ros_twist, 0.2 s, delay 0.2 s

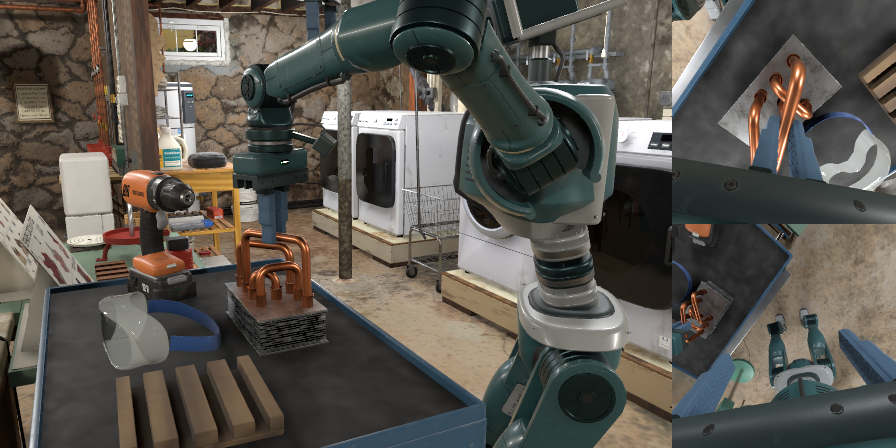R 416 -6 445, 0 0 -100, 0 -100 0, 110. L 412 302 152, 0 0 -100, 37 93 0, 12. Base. Camera 130 1074 344, 23 -95 -21, -97 -24 -1

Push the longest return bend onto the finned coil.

right_twist: {linear: {x: 0.000, y: 0.000, z: 0.000}, angular: {x: 0.00, y: 0.00, z: 0.00}}
right_gripper: {position: 0.110}
left_twist: {linear: {x: 0.002, y: 0.002, z: -0.003}, angular: {x: 0.00, y: 0.00, z: 0.00}}
left_gripper: {position: 0.000}
cmd_vel: {linear: {x: 0.000, y: 0.000}, angular: {z: 0.00}}
